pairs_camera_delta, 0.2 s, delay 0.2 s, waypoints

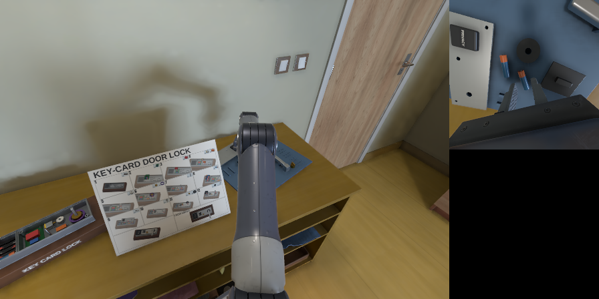R 97 55 1007, -1 77 63, 96 18 -21, 31. Base. Camera 734, 0 -77 -64

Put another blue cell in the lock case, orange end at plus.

position x=+0 y=+5 z=+4 | base forward=+0 left=-1 turn_left=+0.0
